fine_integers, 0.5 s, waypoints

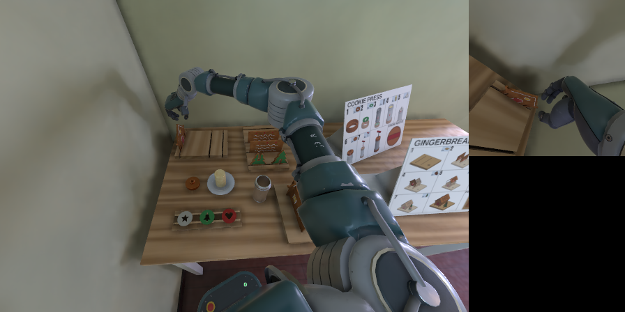R 757 -84 189, 31 -16 -94, 52 85 2, 24, tips 15 27 124, 24 66 126, 6 66 126, -10 40 66, -21 39 59. Base. Head -26 49. Camera 126 -38 599, 59 -29 -75, -44 -90 0
75736,-8405,18908,7553,26810,-1049,2377,1473,2706,12419,2395,6574,12557,630,6592,12552,-1004,4043,6607,-2103,3864,5933,0,0,0,-4580,8505

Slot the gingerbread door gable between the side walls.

78062,-5542,17311,6162,27016,-767,2392,1417,2662,12389,2352,6583,12555,574,6600,12548,-1014,4052,6581,-2071,3864,5933,-9,-3,-4,-4574,8500
